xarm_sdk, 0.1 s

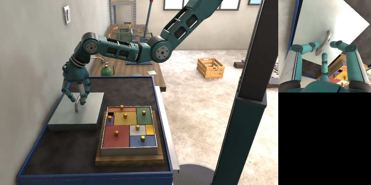R 509 372 1033, 0 0 -100, -88 -47 0, 37, tips 0 -27 152, 23 13 153, -23 13 152. Base. Camera -39 927 1485, 39 -78 -49, -89 -45 0
arm.set_servo_cartesian([508.8, 371.9, 1032.5, 179.8, 0.0, -62.0])
arm.set_gripper_position(212)
arm.move_thumb(0.0, -26.7, 152.4)
arm.move_index(23.0, 13.3, 152.6)
arm.move_middle(-23.2, 13.4, 152.3)
base.move(0.0, 0.0, 0.0)

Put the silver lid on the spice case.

arm.set_servo_cartesian([508.8, 372.0, 1029.5, 179.9, 0.0, -62.0])
arm.move_thumb(0.0, -26.1, 152.4)
arm.move_index(22.8, 13.0, 152.6)
arm.move_middle(-23.2, 13.6, 152.3)
